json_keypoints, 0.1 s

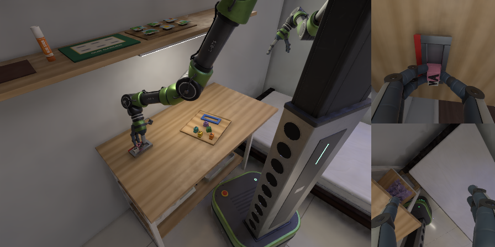R 599 -519 250, 4 -2 -100, -24 -97 1, 126, tips 0 -75 146, 12 74 147, -12 74 147. L 336 595 49, -5 24 -97, -93 -36 -4, 20, tips 0 20 145, 12 -18 147, -12 -17 147. Base. Camera -402 592 757, 72 -26 -65, -39 -92 -6
{"right": {"points": [593.8, -516.6, 369.6, 616.3, -447.8, 249.2, 580.8, -589.5, 250.2], "thumb": [0.0, -74.9, 145.6], "index": [11.5, 73.6, 146.7], "middle": [-11.5, 73.6, 146.7]}, "left": {"points": [342.5, 566.7, 165.7, 317.4, 588.2, 48.7, 354.7, 602.4, 50.1], "thumb": [0.0, 19.6, 145.4], "index": [11.5, -17.6, 146.5], "middle": [-11.5, -17.4, 146.9]}, "base": [0.0, 0.0, 0.000]}

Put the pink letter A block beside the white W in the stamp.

{"right": {"points": [593.7, -516.6, 369.7, 616.2, -447.8, 249.3, 580.7, -589.5, 250.3]}, "left": {"points": [342.3, 567.7, 158.9, 324.2, 591.9, 42.1, 347.4, 600.7, 42.9], "thumb": [0.0, 14.3, 143.9], "index": [11.5, -12.9, 144.9], "middle": [-11.5, -12.7, 145.5]}, "base": [-0.2, 0.2, 0.000]}
